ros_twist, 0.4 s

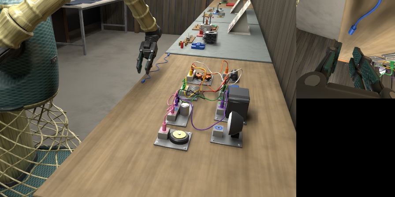R 618 53 76, -15 -81 -57, 98 -18 0, 30. Base. Camera 755 -1140 501, -8 89 -44, 100 10 0

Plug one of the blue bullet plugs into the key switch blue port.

twist: {linear: {x: -0.001, y: 0.007, z: -0.045}, angular: {x: 0.00, y: 0.00, z: -0.13}}
gripper: {position: 0.022}
cmd_vel: {linear: {x: 0.000, y: 0.000}, angular: {z: 0.000}}
